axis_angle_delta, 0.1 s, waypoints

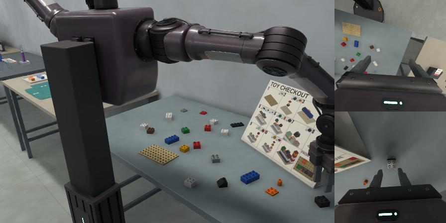R 307 -610 77, 0 1 -100, -68 -73 0, 44. L 321 397 445, 0 0 -100, 0 100 0, 110. Base. Camera -574 -754 658, 70 61 -37, 63 -77 -7

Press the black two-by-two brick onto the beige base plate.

right position: -0.1 -0.5 -0.9; rotation: -0.18 0.03 -0.98 2.5
left position: -0.1 0.1 0.0; rotation: -0.78 -0.62 0.08 0.1
base: 0.0 0.0 0.0
